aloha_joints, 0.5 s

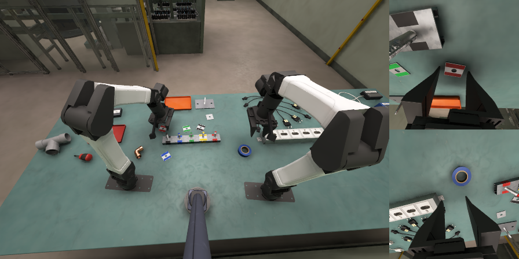R joints 11 -4 108 76 90 9, 266 -251 922, 0 1 -100, -5 100 1, 49. L joints 16 9 120 37 91 5, 354 212 813, 24 -6 -97, 20 98 -1, 60. Camera -88 5 1435, 58 4 -81, 6 -100 0
[0.287, 0.149, 2.092, 0.648, 1.585, 0.087, 0.80, 0.198, -0.069, 1.886, 1.320, 1.564, 0.151, 0.65]

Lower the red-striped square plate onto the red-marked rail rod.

[0.283, 0.149, 2.084, 0.684, 1.593, 0.092, 0.38, 0.198, -0.069, 1.886, 1.320, 1.564, 0.151, 0.65]
